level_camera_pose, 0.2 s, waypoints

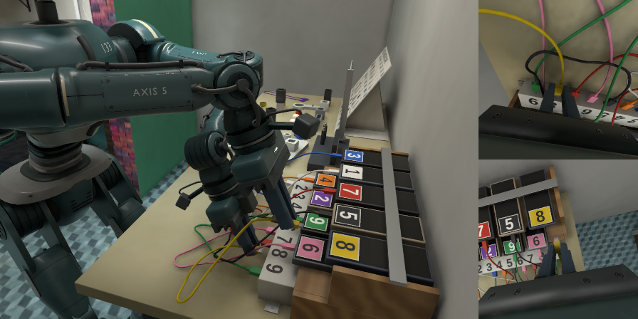R 74 312 432, 40 91 -14, -32 0 -95, 11. L 27 455 535, 40 91 -14, 32 1 95, 15. Base. Camera 503, 0 45 89, 100 -1 0
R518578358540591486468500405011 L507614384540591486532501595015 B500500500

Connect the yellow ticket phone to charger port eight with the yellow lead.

R520579358540591486468500405000 L506615382540590486532501595000
